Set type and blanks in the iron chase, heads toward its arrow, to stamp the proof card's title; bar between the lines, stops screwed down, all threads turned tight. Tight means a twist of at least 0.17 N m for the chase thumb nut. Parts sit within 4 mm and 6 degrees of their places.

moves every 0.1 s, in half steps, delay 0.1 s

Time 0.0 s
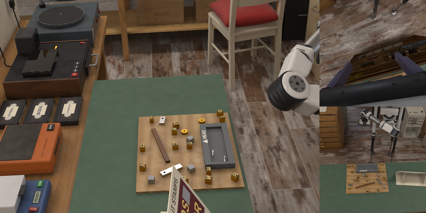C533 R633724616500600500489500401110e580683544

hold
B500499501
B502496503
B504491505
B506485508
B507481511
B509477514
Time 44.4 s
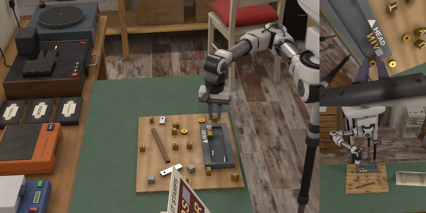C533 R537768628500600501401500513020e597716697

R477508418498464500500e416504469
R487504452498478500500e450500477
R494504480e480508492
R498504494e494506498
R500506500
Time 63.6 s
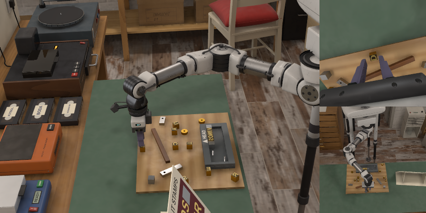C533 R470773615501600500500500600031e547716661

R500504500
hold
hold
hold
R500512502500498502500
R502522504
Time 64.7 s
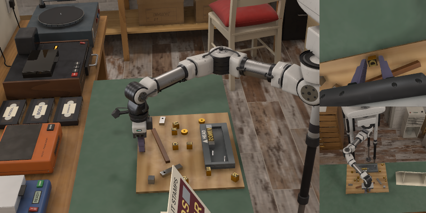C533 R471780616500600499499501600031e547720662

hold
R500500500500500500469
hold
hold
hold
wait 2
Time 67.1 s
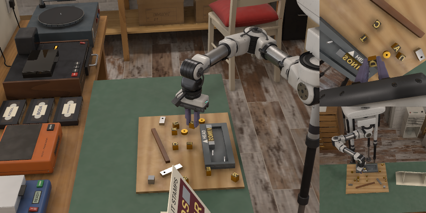C533 R525767631499600500408499538020e588716694

R612510533500430496500e606522537
R582508523500448496500e580518525
R550506513500468498500
R522506506500484498500
R508506502
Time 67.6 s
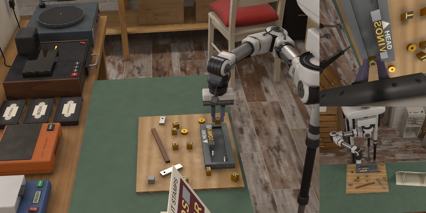C533 R543769636500600500400500499020e605720699

hold
R500504500
hold
hold
hold
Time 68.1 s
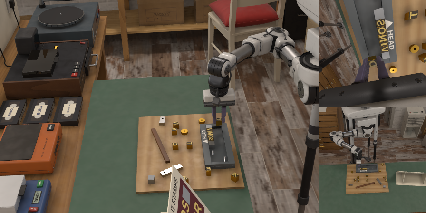C533 R543770636500600500400500499020e605720699

hold
R500510500500500502500
R500522500
R500528500
R500528500
R502522502
R504514504
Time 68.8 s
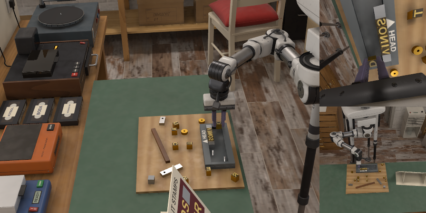C533 R543775636500600500400500499020e606723700

R504506504
R502504502500502500510
R502502500500500500508
hold
hold
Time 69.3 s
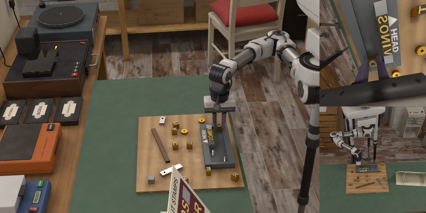C533 R544777636499600500400499499030e607724700

hold
hold
hold
hold
R500482500
R498466496
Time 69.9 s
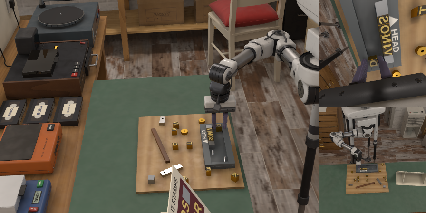C533 R544776636499600500400499499028e607723700

R494466480
R488476456
R479486422
R471490394
R467496378
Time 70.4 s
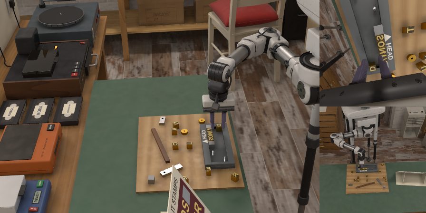C533 R540770622499600500400500499028e591718695

R465500376e367496434
R467504376
R467506378
R469510382500500500500
R473512392
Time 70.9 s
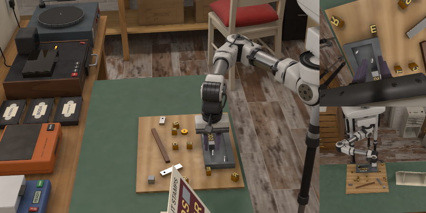C533 R531771591500600500400500499028e559717675

R481512420
R487508452
R492506480
R498506494
R500506500
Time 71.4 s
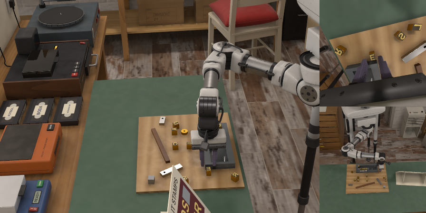C533 R528773578500600500400500499028e550717665

hold
hold
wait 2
R500512500
R500524500498500498500
R502528498
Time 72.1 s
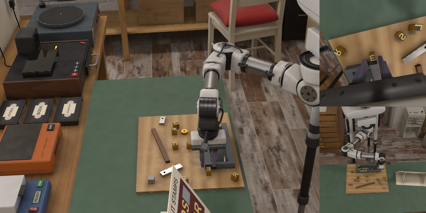C533 R528775579500600500400500499028e550718665

R500526500
R500518500
R500510500
R500504500
hold
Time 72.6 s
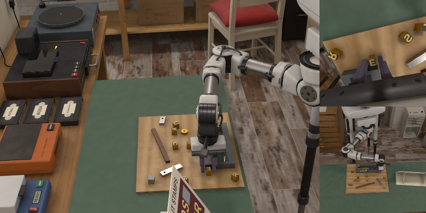C533 R528780578501600499400501499028e550721665

hold
R500500500500498502472
hold
R500500500500500500500
hold
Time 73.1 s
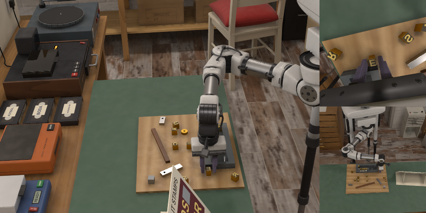C533 R528780579500600499400500498022e550720666

hold
hold
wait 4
R500488500
R500474500
R500458500
